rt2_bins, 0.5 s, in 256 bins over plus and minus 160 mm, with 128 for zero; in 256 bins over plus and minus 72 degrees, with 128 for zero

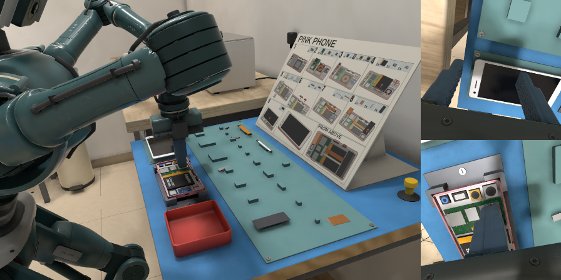R 342 -62 29, 0 -1 -100, 100 -2 0, 0. L 370 163 74, 1 0 -100, -1 -100 0, 66. Base. Camera 222 -734 376, 26 88 -40, 95 -31 -9

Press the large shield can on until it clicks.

0 128 127 118 128 128 130 255 128 128 128 128 128 128 102 128 128 128
